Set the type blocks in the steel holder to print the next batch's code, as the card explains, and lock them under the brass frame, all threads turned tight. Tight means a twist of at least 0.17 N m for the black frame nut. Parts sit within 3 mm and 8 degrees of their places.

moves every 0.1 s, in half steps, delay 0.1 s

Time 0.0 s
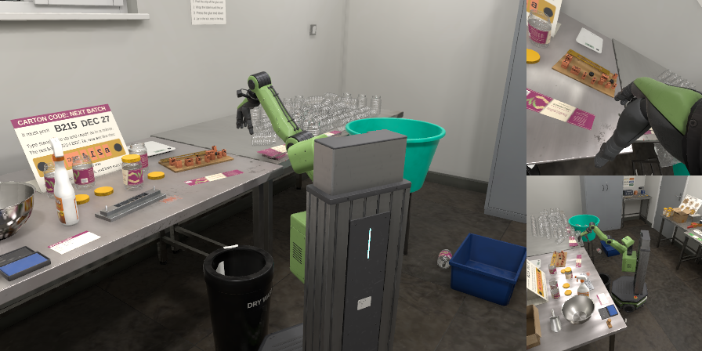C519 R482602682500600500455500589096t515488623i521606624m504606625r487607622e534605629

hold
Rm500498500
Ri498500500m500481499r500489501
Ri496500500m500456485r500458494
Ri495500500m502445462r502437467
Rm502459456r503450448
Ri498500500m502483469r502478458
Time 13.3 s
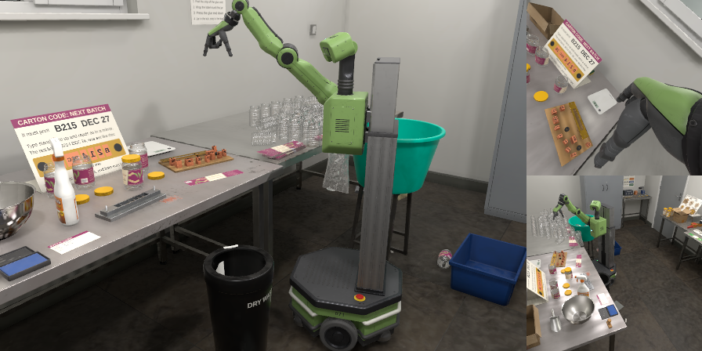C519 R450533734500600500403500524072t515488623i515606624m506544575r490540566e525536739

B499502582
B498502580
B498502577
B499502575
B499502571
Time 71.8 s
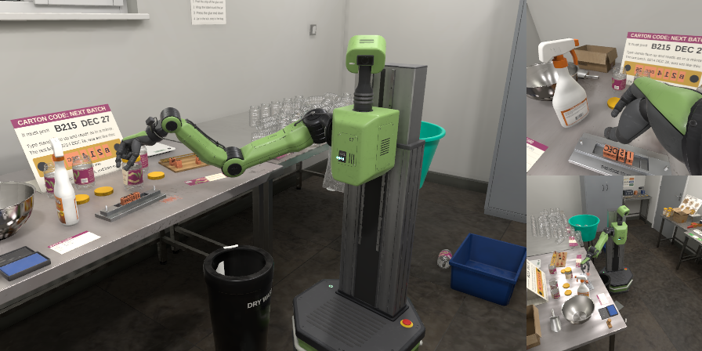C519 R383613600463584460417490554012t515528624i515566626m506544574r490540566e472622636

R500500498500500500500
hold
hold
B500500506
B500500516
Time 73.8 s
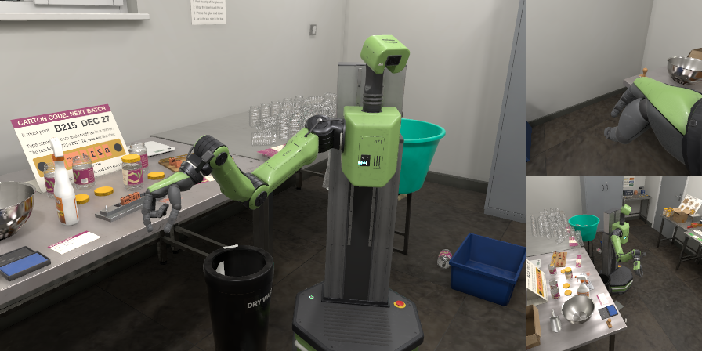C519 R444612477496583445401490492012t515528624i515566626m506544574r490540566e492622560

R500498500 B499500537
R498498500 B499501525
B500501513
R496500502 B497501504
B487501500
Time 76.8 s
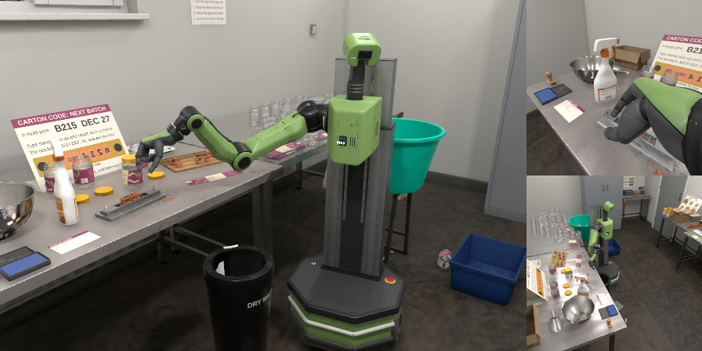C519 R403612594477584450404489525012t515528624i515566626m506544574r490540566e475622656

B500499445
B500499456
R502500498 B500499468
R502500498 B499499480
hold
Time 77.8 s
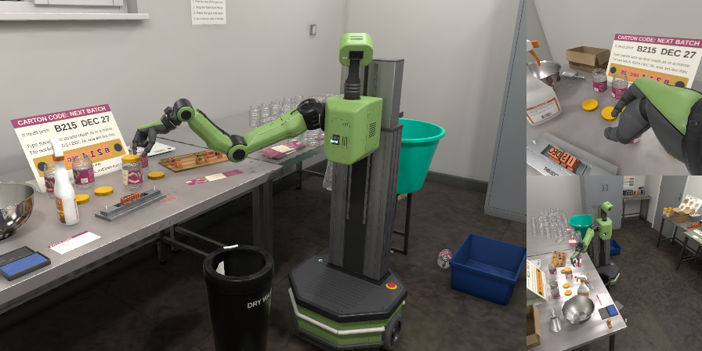C519 R388612634468583455411489544012t515528624i515566626m506544574r490540566e472622680

R488490514501500508500t500499500
R474482532504500518500
R460480551507500525500
R450482565512500531500
R449484571514498534500
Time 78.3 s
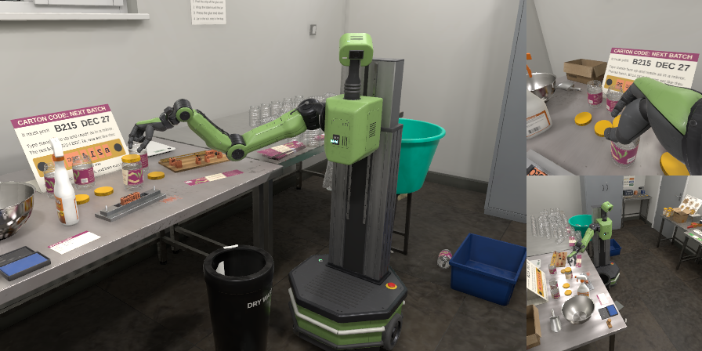C519 R381609642456580458413475543013t515527624i515566626m506544574r490540566e471623686

R453484575516498534500
R459484574520498532500
R463484575522496529500
R467484573524496529500
R471484572524494529500
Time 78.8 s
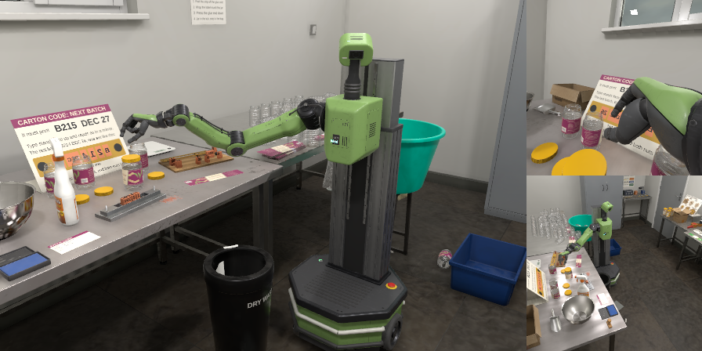C519 R368604662435570470424444533013t515527624i515566626m506544574r490540566e470623704

R476482568526494527500
R480482565527494525500
R482480563529494523500
R484480561529492521500
R489480554531492520500
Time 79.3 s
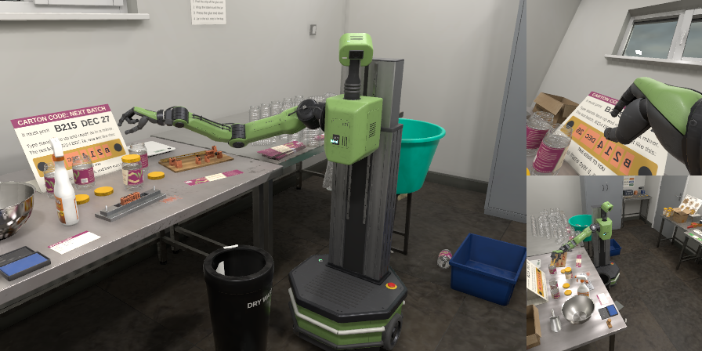C519 R361599680421559482439422512013t515527624i515566626m506544574r490540566e472619722

R490482552531490518500
R492482547532490516500
R495482543532490514500
R499484538534490512500
R499484536534490510500
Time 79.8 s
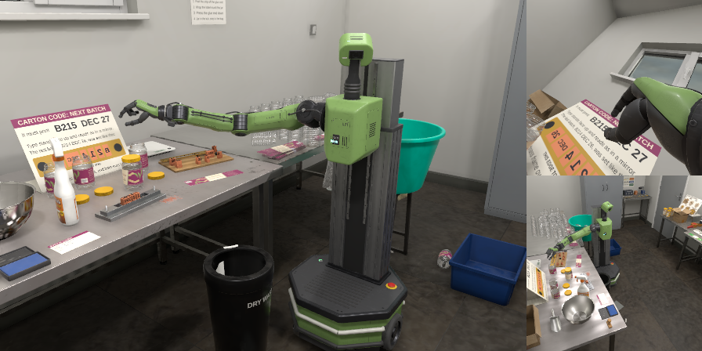C519 R359594693414550490453414482013t515527624i515566626m506544574r490540566e474610736

R500486530533490508500
R501488524535490508500
R503490520537492505500
R502490516537494503500
R502490514536492501500
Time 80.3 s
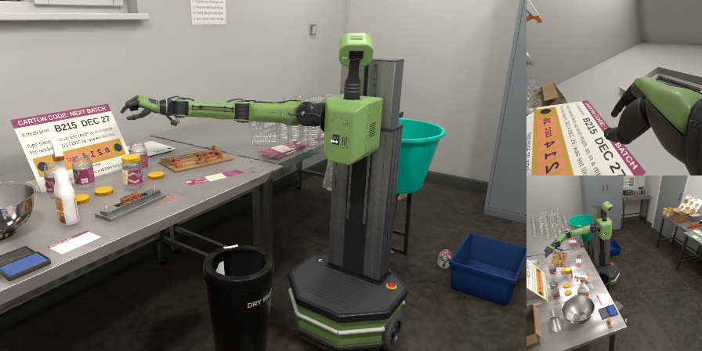C519 R359590701411545499462422451013t515527624i515566626m506544574r490540566e477597744

R500492512534490500500
R500492514524482501500
R501490520512474500500
R507492523506470501500
R513492525506470501500
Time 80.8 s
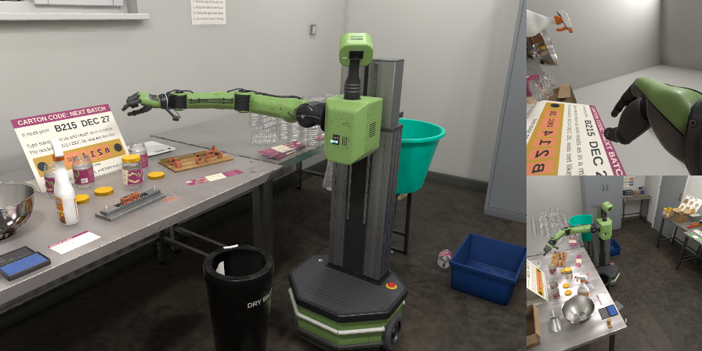C519 R359588705410544494473435429013t515527624i515566626m506544574r490540566e477586745

R519494524514472500500
R521494520524476499500
R524498513528476498500
R527502509528476498500
R531512508524474497500
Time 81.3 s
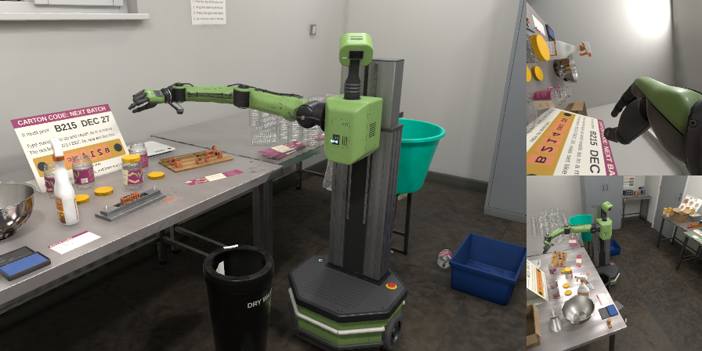C519 R364587710413546480493449414013t515527624i515566626m506544574r490540566e477580744

R539518505520470495500
R542522501521470493500
R542526497523472491500
R545534492519470490500
R549544490515468488500
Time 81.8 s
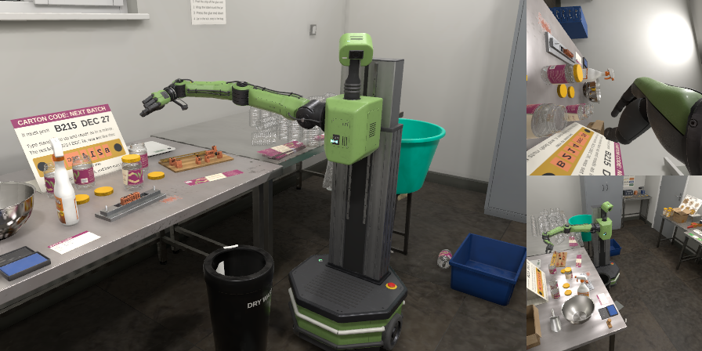C519 R375593710423555468515467407013t515527624i515566626m506544574r490540566e476576741

R553550489514468486500
R555552487514468484500
R553552485516470484500
R551552486518472484500
R547548488522474483500
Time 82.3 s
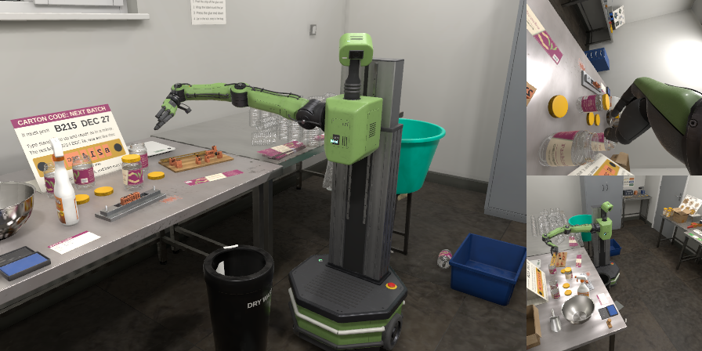C519 R389607707442569457538477410013t515527624i515566626m506544574r490540566e475578740

R543546489524476483500
R541546487526476483500
R539544487526478483500
R535544488526480483500
R533542488524480485500
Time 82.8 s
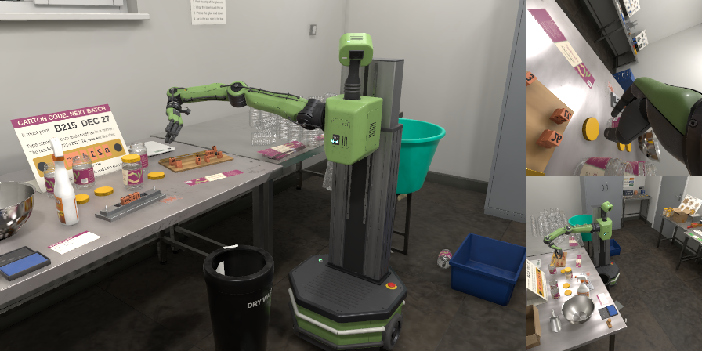C519 R400620704463586464554489417013t515527624i515566626m506544574r490540566e473576734

R527538491523484487500
R519532494519488490500
R513524494513492492500
R510516497509496493500
R506508497505498495500
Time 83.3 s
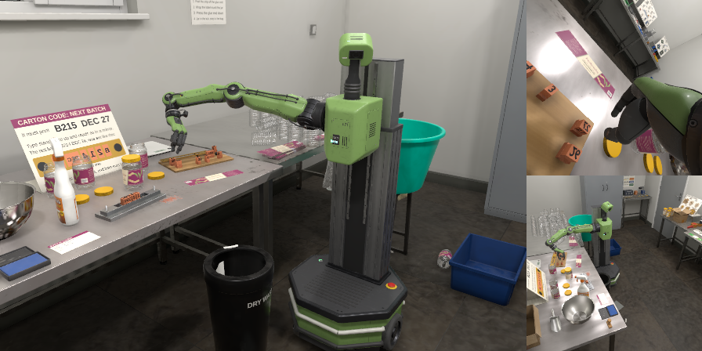C519 R406630702475594476563497423013t515527624i515566626m506544574r490540566e470576726

hold
hold
hold
R502512516502500500500
R502528530506502499500
R502538528
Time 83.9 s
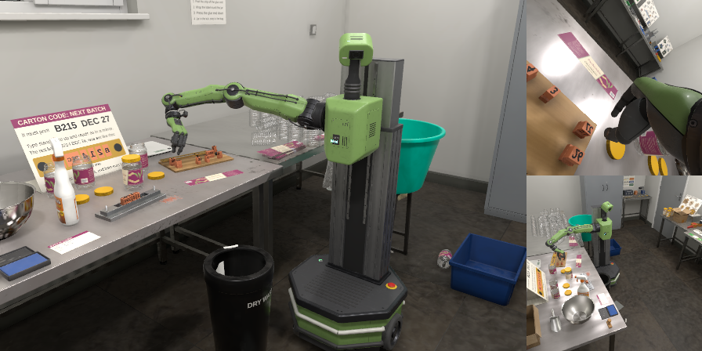C519 R407631703477595478564498423013t515527624i515566626m506544574r490540566e469576726

R502538516502502502500
R501534506
R500528502500502502500
R500522500
R500516500498500502500
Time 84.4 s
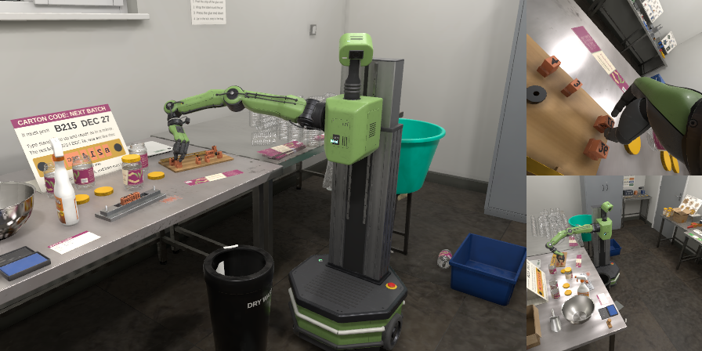C519 R407641708476595481562500422013t515527624i515566626m506544574r490540566e470580728

hold
hold
hold
Rt500505500i500494500
R500500500
Rt500505500i500493500
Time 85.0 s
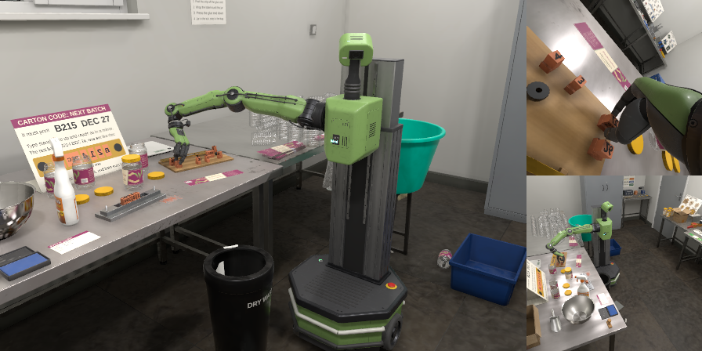C519 R407643708475595480562500422011t515528624i515565626m506544574r490540566e470581729

Rt500505500i501493500
Rt501502499i501496499
Rt501508497i502491496m500500498r500500498
Rt501514495i502487494m500500497r500500497
Rt501515495i502486495m500500497
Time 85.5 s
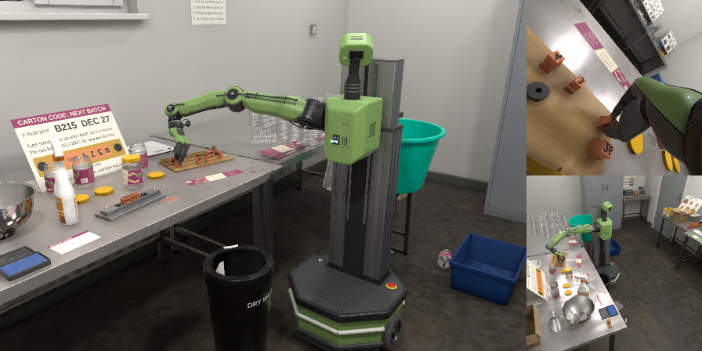C519 R407643708475595480562500422005t515531624i516559626m506544574r490540566e470581729

R500492500m500500497r500500497
R500476500502500498500m500500497r500500497
R500462498501500496500m500500497
R500452498501500496500m500500497r500500497
R500452498
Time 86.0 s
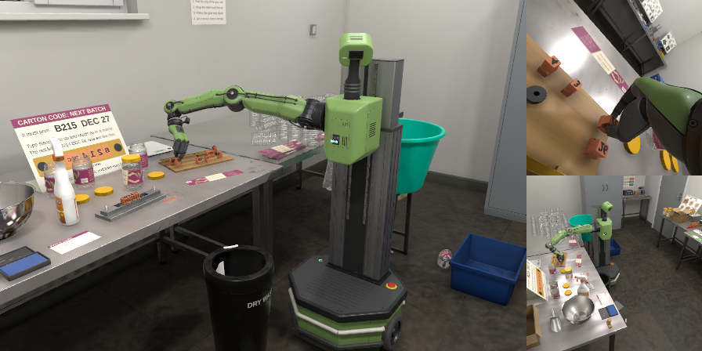C519 R407639708476595480562499422004t515532624i516559626m507544569r490540561e470580727

R502460500502498498500m500500497r500501497
R502476500
R502490500m500500497r500501498
hold
R500498500
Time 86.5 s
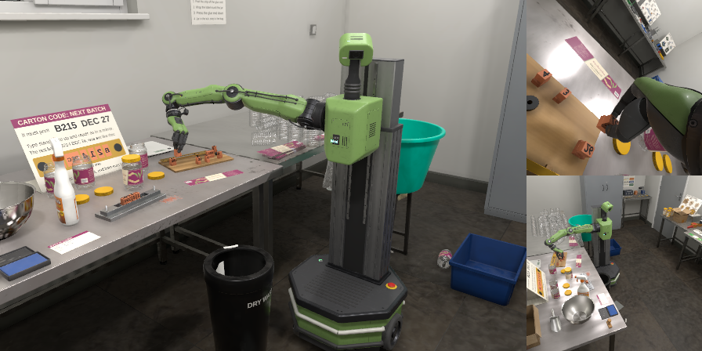C519 R407630708478596481563499422004t515532624i516559626m507544565r490541557e469577725

Rt502513496m500501498r500501499
B500500503
B500500512
B500500526
R501500496 B500500539
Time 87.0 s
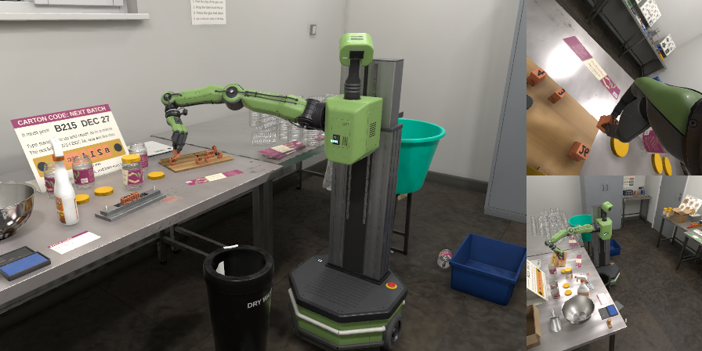C519 R407630704478596480565499424005t515532624i516559626m507546562r490543556e469577724

R501500494 B500500550
B500500560
B500500568
R502500498 B500500573
B500500576
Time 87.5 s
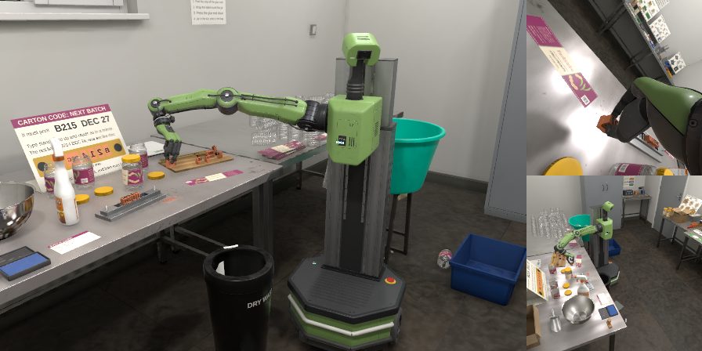C519 R408630663483596476579499439005t515532624i516559626m507546562r490543556e464577699

B500500576
B500500574
R500498500 B500500569
B500500563
B500500554
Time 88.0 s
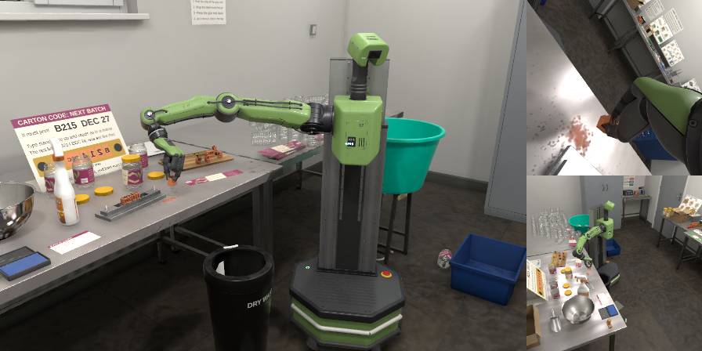C519 R421630614490596473593499463005t515532624i516559626m507546562r490543556e466577663

R500500502 B500500543
B500500530
R499500504 B501500516
R499498504 B502500505
B506500500
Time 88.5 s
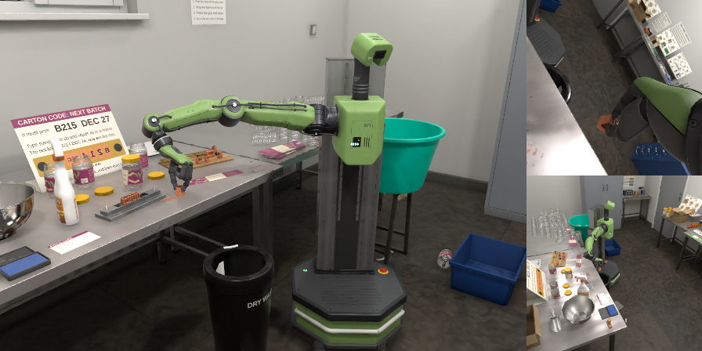C519 R431630594493596472597499474005t515532624i516559626m507546562r490543556e471577645

R500500502 B513500499
B521500500
B528500500
B535500501
B542500501
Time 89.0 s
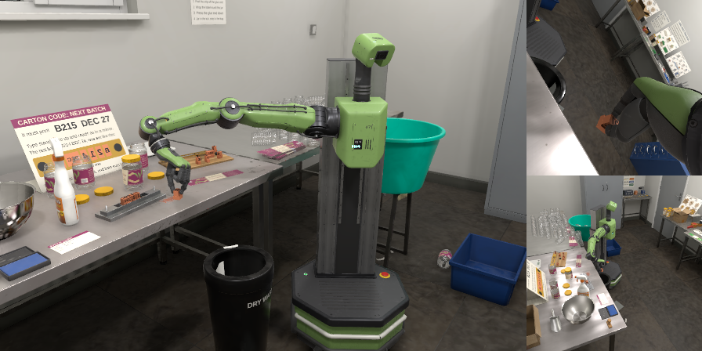C519 R430630585493596472597499474005t515532624i516559626m507546562r490543556e470577637

B548500501
B553500501
B558500501
B562500501
B566500501
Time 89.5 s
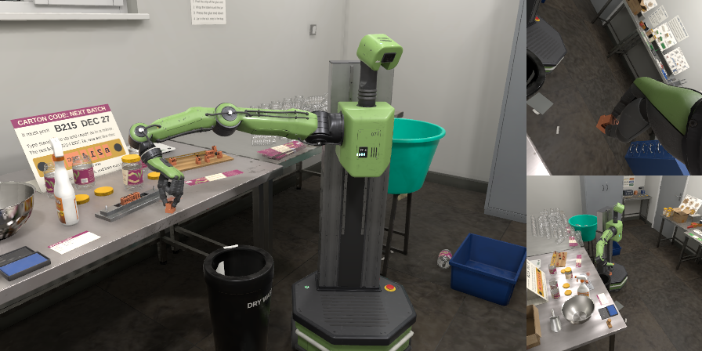C519 R430630556494596472597499474005t515532624i516559626m507546562r490543556e470577610

B569500501
B571500501
B572500501
B573500501
B573500500
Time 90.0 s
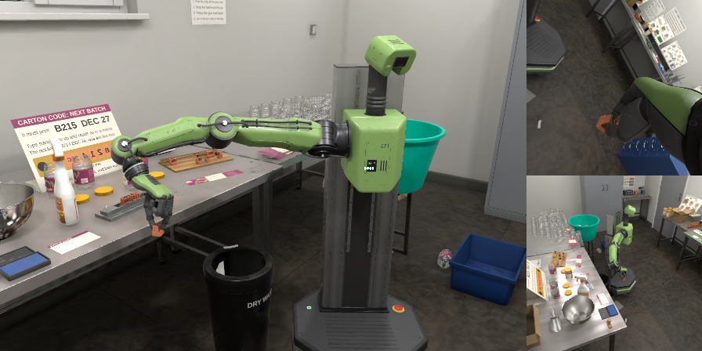C519 R429630518494596472597499474005t515532624i516559626m507546562r490543556e469577573

B571500500
B569500501
B567500501
B564500501
B559500500
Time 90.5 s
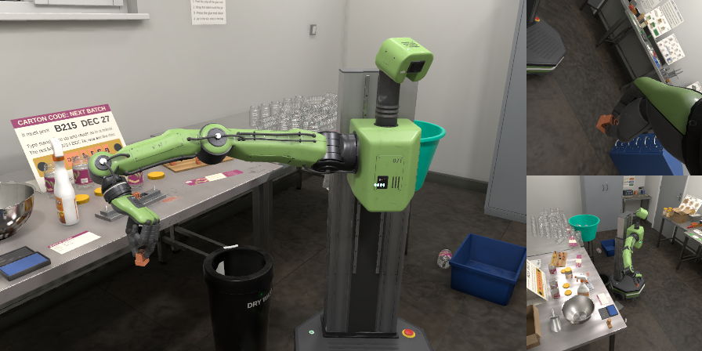C519 R428630480494596472597499475005t515532624i516559626m507546562r490543556e468577534

B555500500
R500498502 B549500500
B544500501
B537500501
B530500500
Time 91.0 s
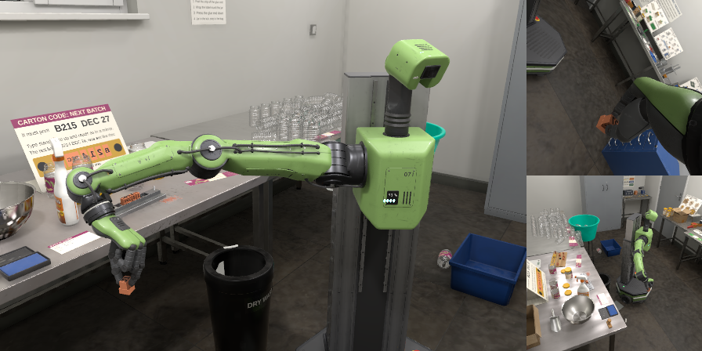C519 R428630453494596472597499475005t515532624i516559626m507546562r490543556e467577506

B523500500
B516500500
B509500500
B503500497
B500500487
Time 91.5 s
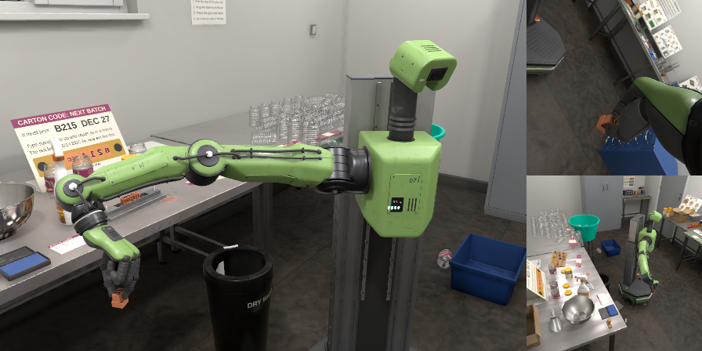C519 R428630443494596472597499475005t515532624i516559626m507546562r490543556e467577494

B499500474
R499500504 B500500460
R499500504500502500500 B500500449
B500500439
R500498502 B500500432
